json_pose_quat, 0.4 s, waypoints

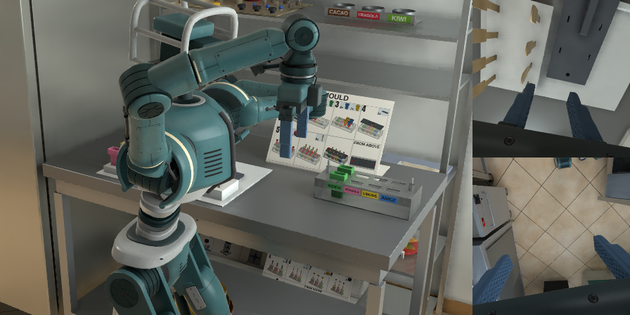R 387 -294 492, 0 0 -100, 0 100 0, 110. L -45 513 145, 1 -1 -100, 17 99 0, 44. Base. Camera 680 -1477 930, -30 88 -36, 94 33 2
{"right": {"position": [0.387, -0.294, 0.492], "rotation": [0.000, 0.000, -1.000, -0.001], "gripper": 0.110}, "left": {"position": [-0.045, 0.513, 0.145], "rotation": [0.005, 0.084, 0.996, -0.003], "gripper": 0.044}, "base": [0.000, 0.000, 0.000]}

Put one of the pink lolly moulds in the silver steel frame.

{"left": {"position": [-0.206, 0.500, 0.141], "rotation": [0.001, 0.084, 0.996, 0.000]}}
